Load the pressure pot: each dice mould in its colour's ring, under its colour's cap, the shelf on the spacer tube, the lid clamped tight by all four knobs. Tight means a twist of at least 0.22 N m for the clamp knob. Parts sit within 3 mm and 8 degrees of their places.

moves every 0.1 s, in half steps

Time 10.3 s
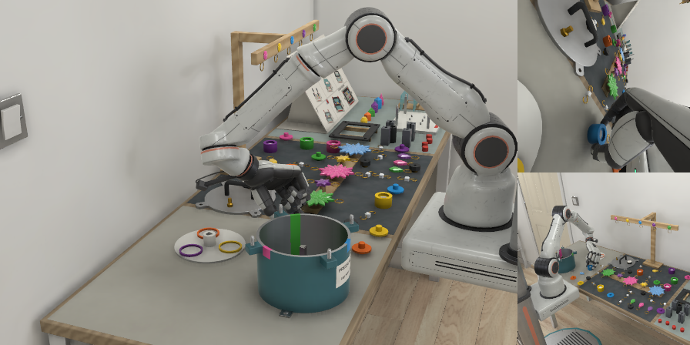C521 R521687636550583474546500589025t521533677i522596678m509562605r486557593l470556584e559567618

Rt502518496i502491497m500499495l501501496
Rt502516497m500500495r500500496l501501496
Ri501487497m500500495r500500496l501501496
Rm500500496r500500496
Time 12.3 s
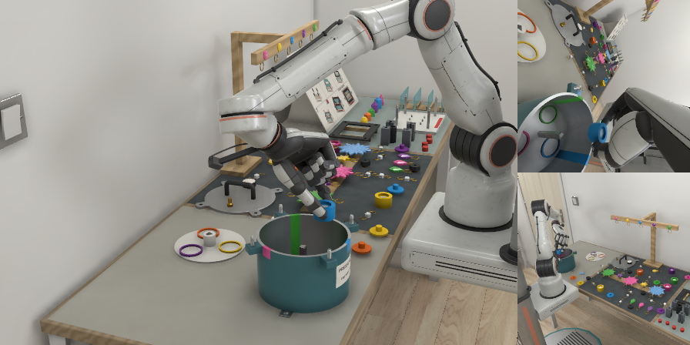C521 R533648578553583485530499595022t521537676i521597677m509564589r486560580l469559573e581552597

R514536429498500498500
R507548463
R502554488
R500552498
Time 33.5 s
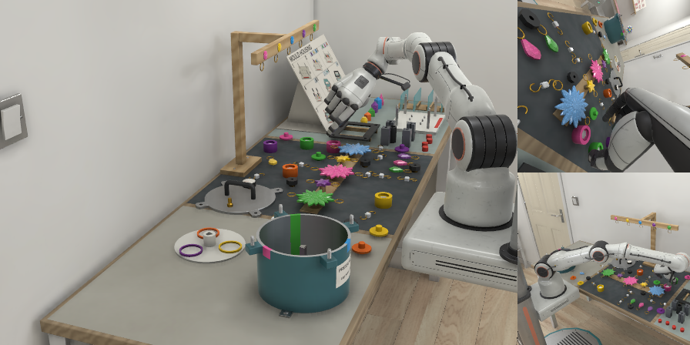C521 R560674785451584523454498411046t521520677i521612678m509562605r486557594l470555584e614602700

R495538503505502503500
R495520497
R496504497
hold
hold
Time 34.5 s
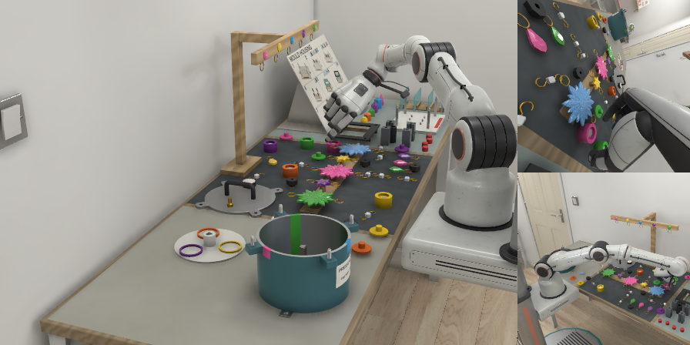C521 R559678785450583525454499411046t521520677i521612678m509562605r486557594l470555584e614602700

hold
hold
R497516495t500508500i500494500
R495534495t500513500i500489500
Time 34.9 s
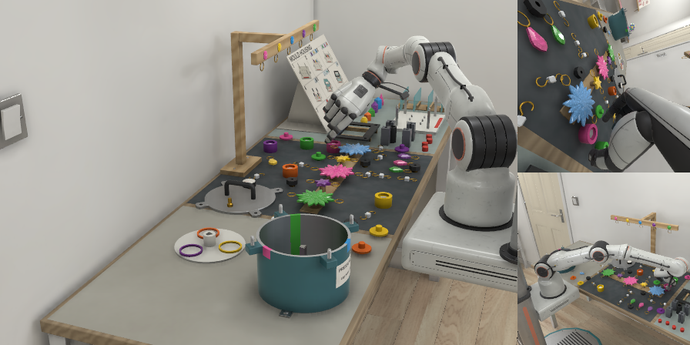C521 R558681785450583525454499411041t521523677i521610678m509562605r486557594l470555584e614602700

R495536495t500514500i500487500
R498526498502498500500t500512500i500486500
R500512498t500510500i500487500
R502506498t501500500i501495499r499500499
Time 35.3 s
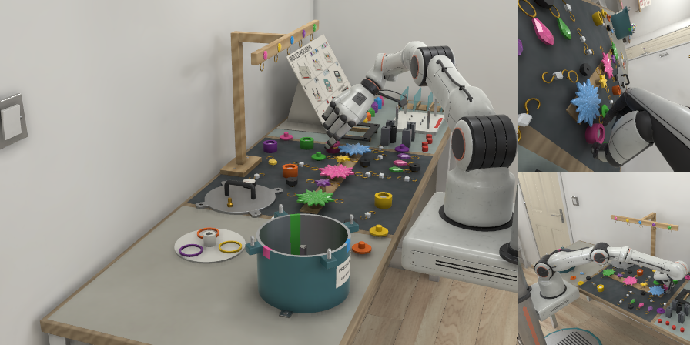C521 R557685785450583525455499411025t520535677i520599680m509562605r486557594l470555584e613605701

Rt501504498i502492497m499500498r499500497l500501498
R503504496500500498500t502509497i503488496m500499495r500500496l501500496
Rt502512497i503485496m500500495r500500496l501501496
Rt502514497i503485497m500500495r500500496l501501496
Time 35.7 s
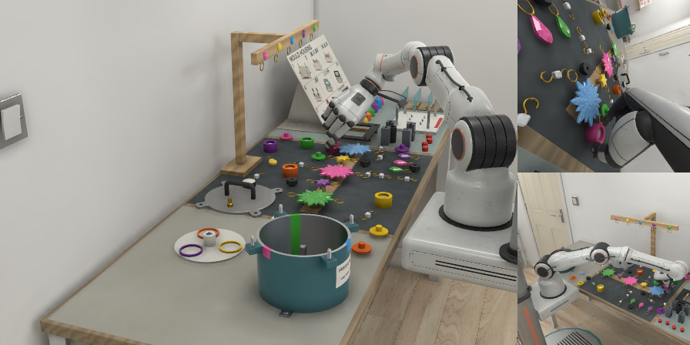C521 R557686785450583525454499411023t521535676i521597677m509562600r486557590l470556581e613605701

Rm500500496r500500496l501501496
Rm500500496r500501496
Ri502487498m500500496r500501496l500501497
Ri502487497m500500496r500501496l500501497
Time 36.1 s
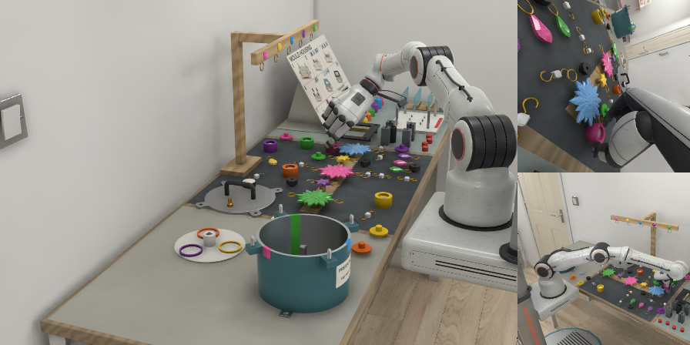C521 R557685785450583525454499411021t520536676i521595678m509562595r486558585l470557576e613605701

R509498496t502513498i502486497m500500496r500501496l500501497
R509476496t502514498m500500496r499501496l500501497
R507450493
R500434480500494500500m500501497r499502498l500501498
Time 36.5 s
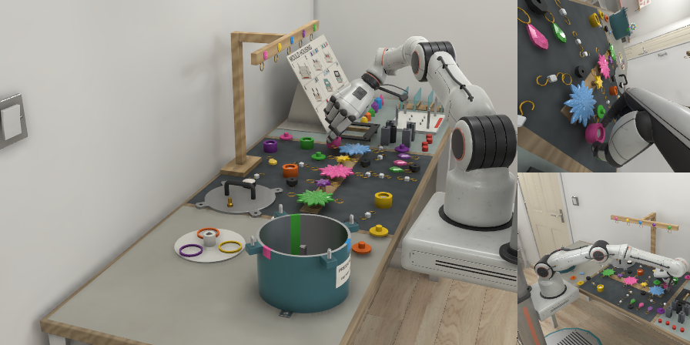C521 R558681785451583525454500411020t521537676i521594677m509562591r486559581l469558573e614601700

R492438460500490500500
R483450429500484500500t501513497i502489497m500502499r500502499l500501499
R477456402500478500500t501514497i502487497r500502499
R474464385498474498500
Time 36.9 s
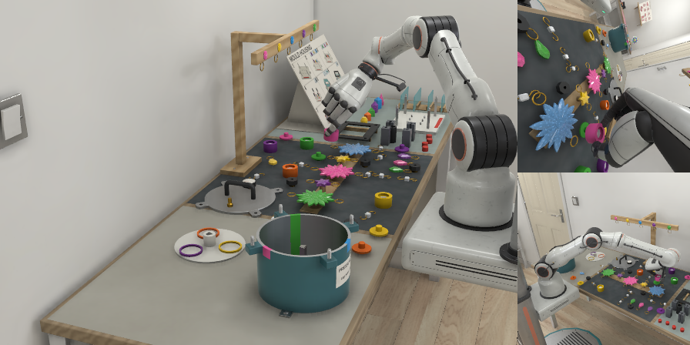C521 R554669767447583520466501406021t521537677i522594678m509564589r486561580l469560572e612584692

R475470381496474497500
R473476378496476499500
R474478375496476499500
R476482377496476499500
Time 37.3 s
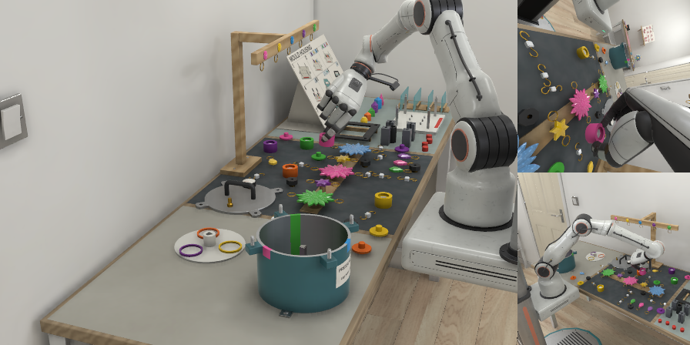C521 R548664741445583511483501402021t521537676i522594678m509564589r486561579l469560572e609566678

R474482376496476499500
R474482375496476499500
R476482375498476500500
R476482375496476499500
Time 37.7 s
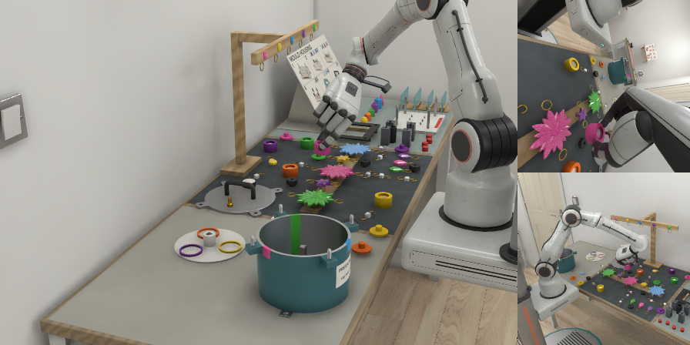C521 R543661714444583502499501400021t521537676i522594678m509564589r486561579l469560572e607555663

R476482377496476499500
R476484377496476499500
R476484375496476499500
R476482375496476499500
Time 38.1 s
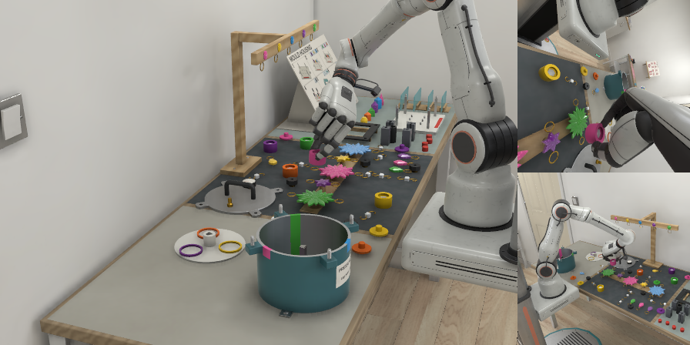C521 R538657686445583492516501401021t521537676i522594678m509564589r486561579l469560572e606547649

R478482377498476500500
R478482377498476500500
R478484377496476499500
R478484377496476501500
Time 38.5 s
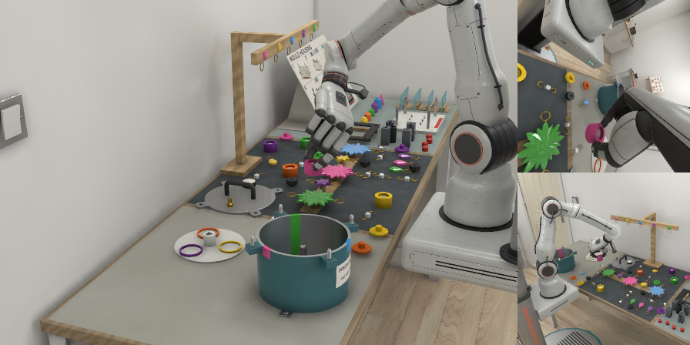C521 R533654659448584483533501405021t521537676i522594678m509564589r486561579l469560572e608542635

R478482375496476501500
R480482378498476500500
R480482378498476500500
R478482373496476501500
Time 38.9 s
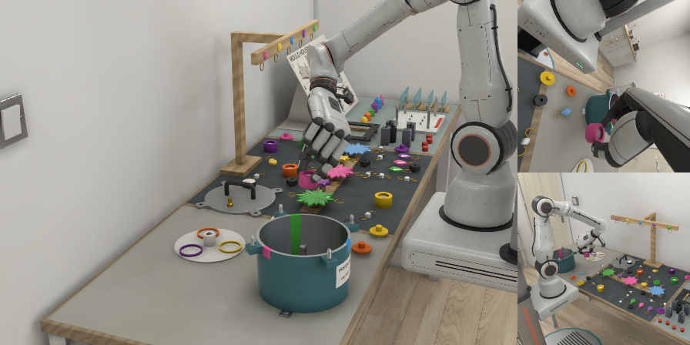C521 R529650632452584474548501412021t521537676i522594678m509564589r486561579l469560572e611540625

R478482375496476501500
R478484377496476501500
R476484377496476501500
R473484378496478501500
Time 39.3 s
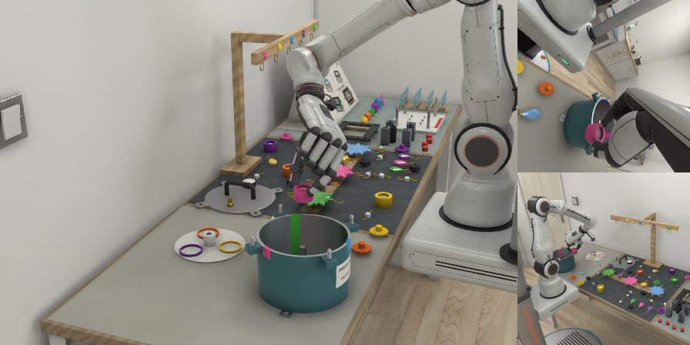C521 R525648608456584467561500421021t521537676i522594678m509564589r486561579l469560572e612540620

R469486378496480501500
R465490377496482501500
R461496380498484502500
R463504391498488502500
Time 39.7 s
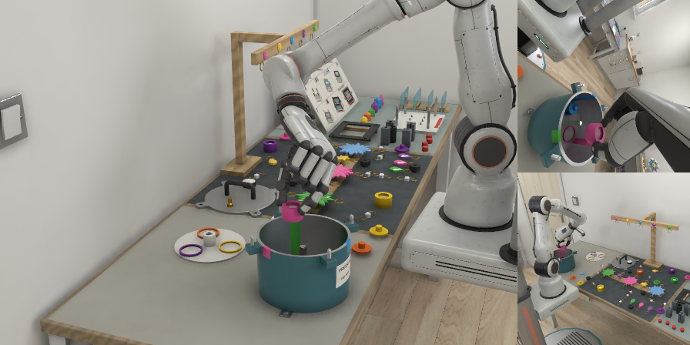C521 R518646582462584462571500430021t521537677i522594678m509564589r486561579l469560572e606541617

R468516406495490503500
R478530436495494503500
R488544467
R496550489
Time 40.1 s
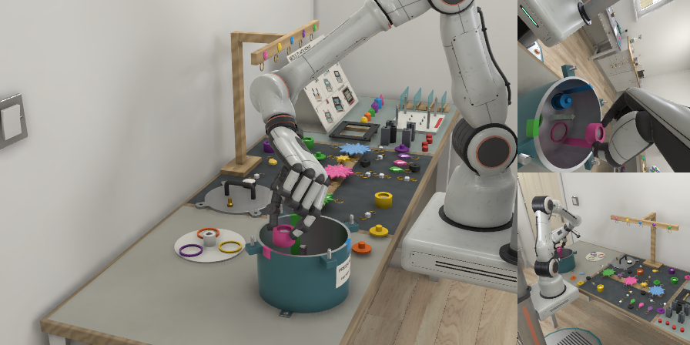C521 R513654567463584459574500433021t521537676i521594678m509564589r486561579l469560572e597543615

R500550498
R502532500
R502514502t500514497
hold
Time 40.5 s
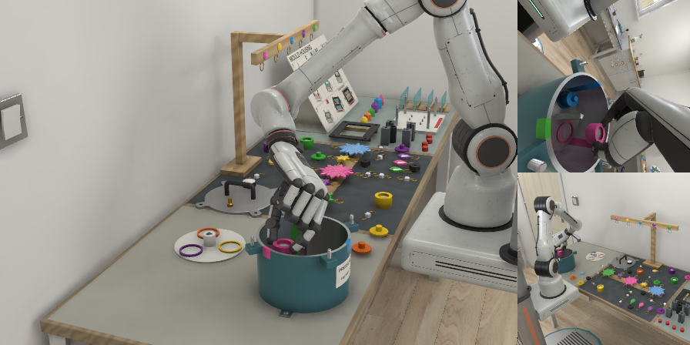C521 R513661566463583459574500433021t521537676i521594678m509564589r486561579l469560572e593544615

Rt499509498i501491498
Rt500505499i501495499
R502498500l501500501
Rm500499501
Rr500500501l501499501
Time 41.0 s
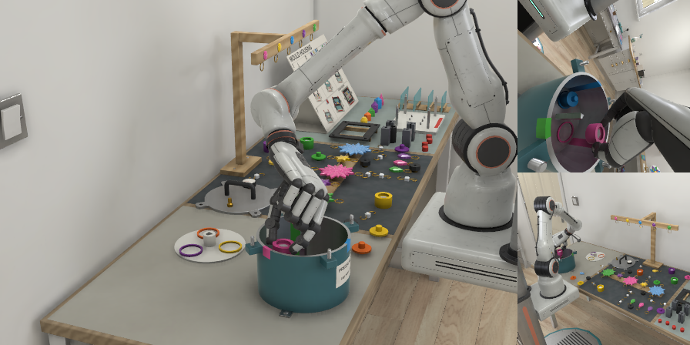C521 R513661566463583459574500433022t520536677i522594678m509564590r486561580l469560572e593544615

R504498503
R505498505
hold
hold
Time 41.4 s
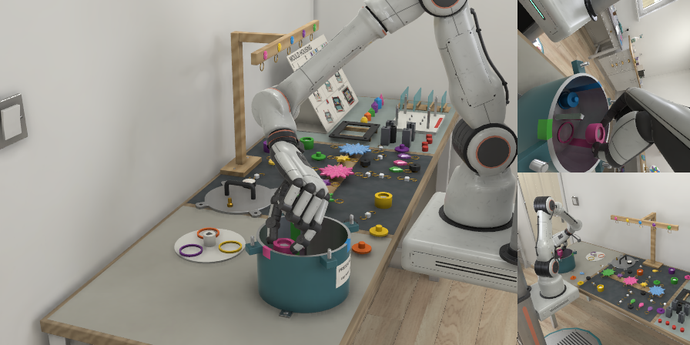C521 R513660567463583459574500433022t520536677i522594678m509563590r486561581l469559573e593544615

hold
R502518502500498500500
R499538504
R499552506500500498500
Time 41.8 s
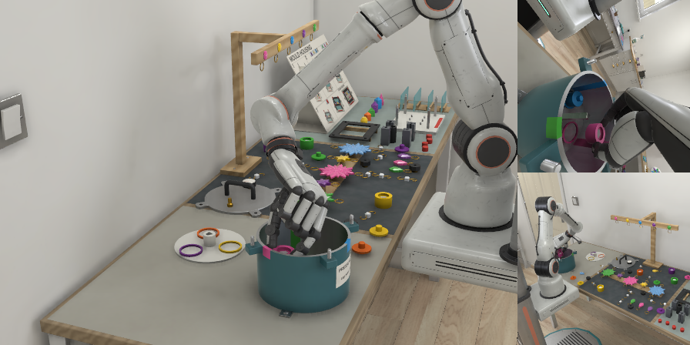C521 R513666567463583458575500434022t520536677i522594678m509563590r486561581l469559573e590545615

R501558504t501508498i500493498
R502560502t502509498i501491498r500500499
R502556502t501511498i501490498m500501499
R504542503t501512497i502488497
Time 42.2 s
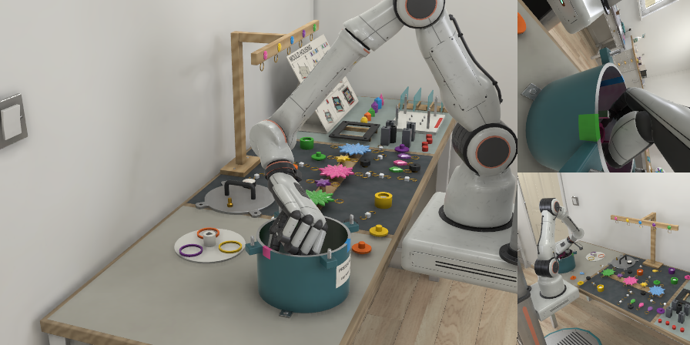C521 R512679567464584459575499434022t521536676i521594678m509564589r486561580l469559573e582550615

R504530503t501514497i502487497l500501499
R502516500i502486497
R502506500t501512497i502488497
Rt501507499i501493499r499500499
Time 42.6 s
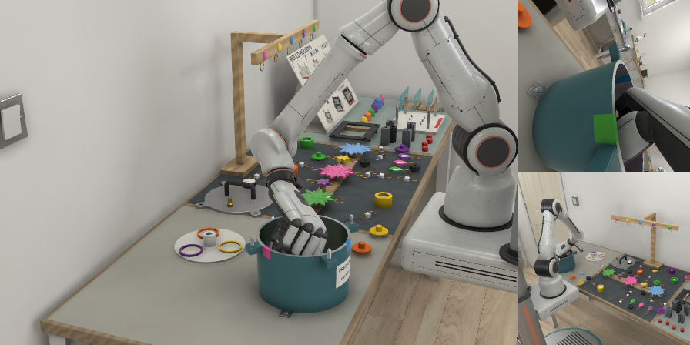C521 R513682567464583459575499433021t521537676i522594678m509564589r486561580l469560572e579551615

Rt501506499i501494499
Rt501508499i501493499
Rt501510498i501491498
Rt501508498i501493498
Rt500503499i500498499
Rt500499500i500501500
Rt500498500i500501500
Rt500498500i500502500
Rt500498500i500503500
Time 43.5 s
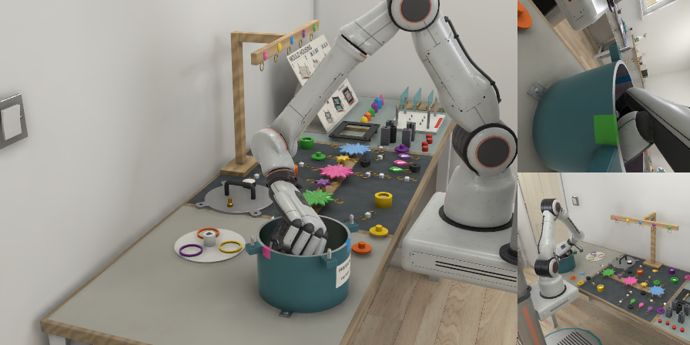C521 R513683567464584459575499433025t520534676i521596678m509564589r485561579l468560572e579551615

Rt500495500i500507500m500499502r500499502l500499502
Rm500499508l502496504
Rt501498500r500497509l501498506
Rm499500509r500498506l501498508
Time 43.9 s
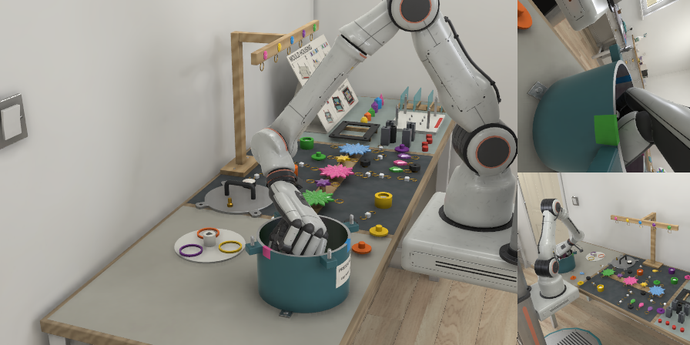C521 R513683567464584459575499433032t520529676i521603678m509563595r485559583l469557575e579551615

Rm499499508l501499507
Rm499499507r501498505l501499506
R502492502m500500503
R502458502m500500503r500499504
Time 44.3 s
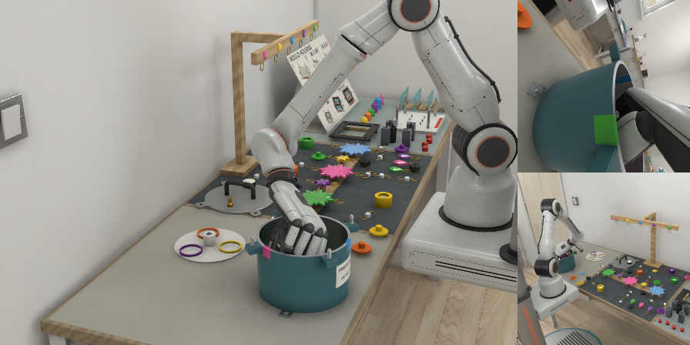C521 R513682567464584459575499433031t521530676i521604678m509562603r486556591l469556583e579551615

R502422500r500500503l501500501
R502398500r500501502
R502392502500498500500r500501502
R503402515501494506500
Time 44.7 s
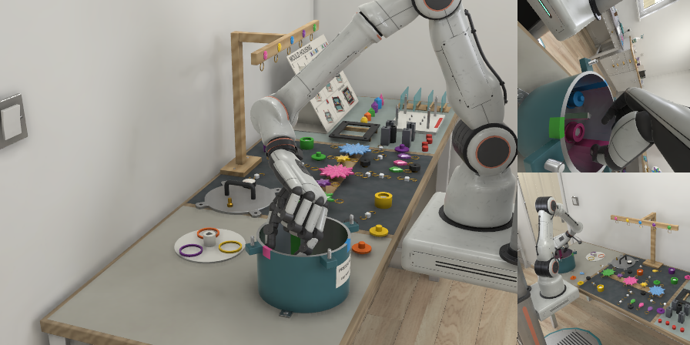C521 R513662568463583459575500434031t521530676i521604678m509562605r486557593l470556584e592545615

R504422533501490515500
R507444577502478533500
R511464618504464552500
R512482635510454563500
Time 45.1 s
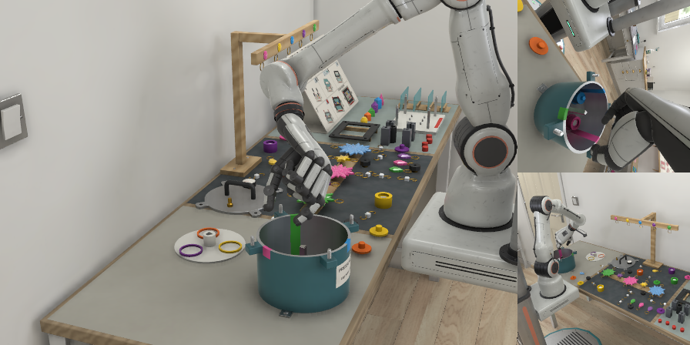C521 R513649583451573452582520447031t521530676i521604678m509562605r486557594l470556585e605541618

R509494630516450564500
R504502621522446562500
R500506610528446556500
R498508602532444555500
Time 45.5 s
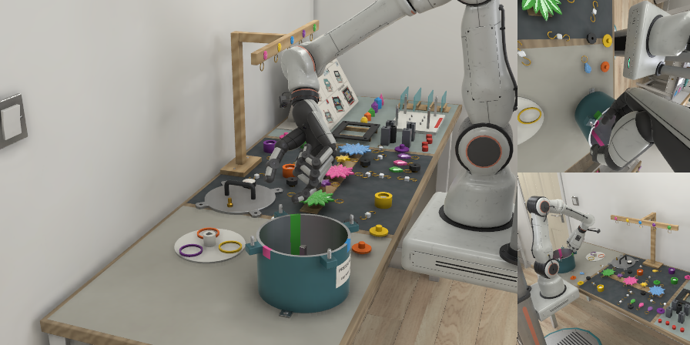C521 R514647608443554438576563485031t521530676i521604678m509562605r486557594l470556585e613540619

R497508595534444554500
R497508589535444548500
R495510589538442544500
R492508590538440542500
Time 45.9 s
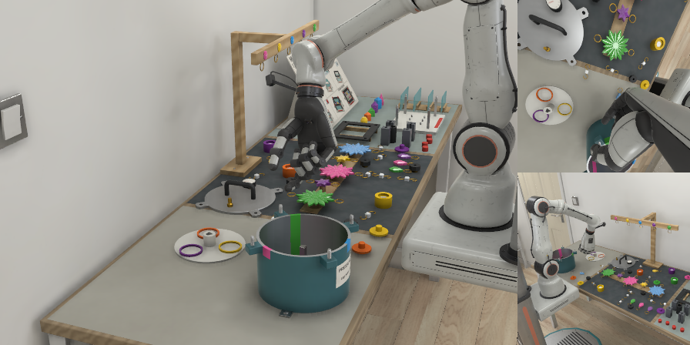C521 R513649627453549427543585530031t521530676i521604678m509562605r486557594l470556585e614539620

R494506591541438541500
R494506591543438539500
R495506595544440537500
R495506607544440535500
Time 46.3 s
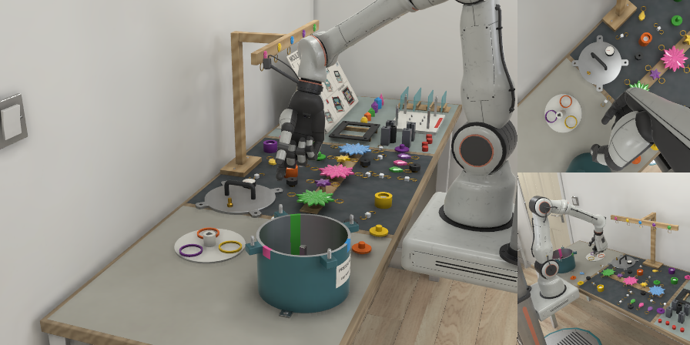C521 R512651647473560425494577563031t521530676i521604678m509562605r486557594l470556585e613540623

R497508618546440534500
R499508626547444530500
R501510631546450527500
R503510637544454525500
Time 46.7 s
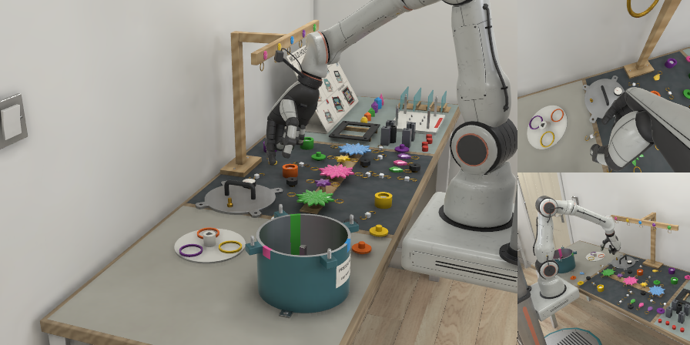C521 R512654674488578438449549571031t521530676i521604678m509562605r486557594l470556585e608541630

R505512650544456523500
R508512653543464519500
R510514657542468516500
R512516655540472514500
